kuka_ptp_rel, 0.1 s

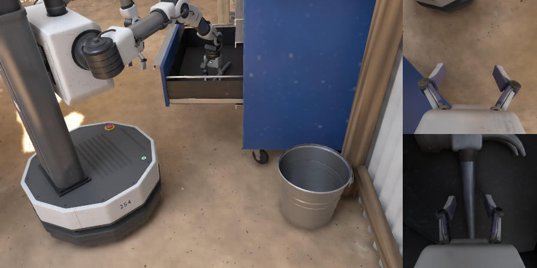R joints 99 -19 54 6 -45 -11, 659 -51 389, -1 2 -100, -43 90 3, 60. L joints 121 13 113 -1 -19 1, 436 279 424, -19 -14 -97, -18 98 -11, 96. Torso joints 271. Camera -304 -1215 1237, 47 64 -61, 77 -64 -7

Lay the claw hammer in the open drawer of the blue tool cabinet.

R: PTP_REL {A1 2.32, A2 -0.37, A3 0.49, A4 1.64, A5 -3.75, A6 -0.14}
